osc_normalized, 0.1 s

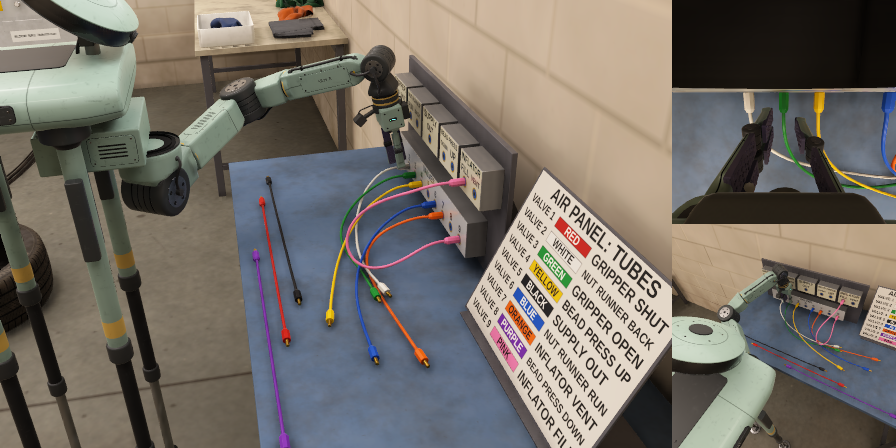R 800 126 111, 20 0 -98, -1 -100 0, 28. Base. Camera 385 -1384 800, 14 86 -49, 98 -19 -4

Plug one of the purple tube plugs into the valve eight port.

[-0.090, 0.000, 0.041, 0.000, 0.000, 0.000, 0.53, 0.000, 0.000, 0.000]
